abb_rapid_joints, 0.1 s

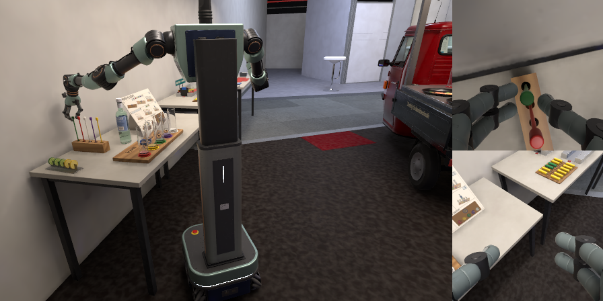R joints 31 24 126 34 -103 99, 581 -259 1298, 75 18 -64, 23 -97 0, 57, tips 0 -38 145, 12 37 146, -12 36 146. L joints 31 53 43 41 -70 99, 493 747 1013, 23 21 -95, 70 -72 1, 20, tips 0 19 145, 12 -18 146, -12 -18 146. Torso joints 867. Base. Camera -1316 328 1430, 89 -27 -38, -30 -95 -2
T_ROB_R: MoveAbsJ [31.1,24.0,126.5,33.7,-102.5,98.5], vmax, fine, tool0;
T_ROB_R: g_MoveTo 57.5;
T_ROB_R: Set_thumb [0.0,-38.0,145.1];
T_ROB_R: Set_index [11.5,36.7,146.2];
T_ROB_R: Set_middle [-11.5,36.5,146.0];
T_ROB_L: MoveAbsJ [30.6,53.4,43.2,41.4,-70.4,98.7], vmax, fine, tool0;
T_ROB_L: g_MoveTo 20.2;
T_ROB_L: Set_thumb [0.0,19.0,145.2];
T_ROB_L: Set_index [11.5,-18.1,146.1];
T_ROB_L: Set_middle [-11.5,-18.5,146.2];
Set_torso [867.2];
Set_base [0.0,0.0,0.0];

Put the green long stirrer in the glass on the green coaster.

T_ROB_R: g_MoveTo 57.6;
T_ROB_R: Set_thumb [0.0,-38.3,145.1];
T_ROB_R: Set_index [11.5,37.0,146.2];
T_ROB_R: Set_middle [-11.5,36.8,146.0];
T_ROB_L: MoveAbsJ [30.5,53.5,43.2,41.4,-70.2,98.8], vmax, fine, tool0;
T_ROB_L: g_MoveTo 13.0;
T_ROB_L: Set_thumb [0.0,15.0,145.2];
T_ROB_L: Set_index [11.5,-14.0,146.1];
T_ROB_L: Set_middle [-11.5,-14.5,146.2];
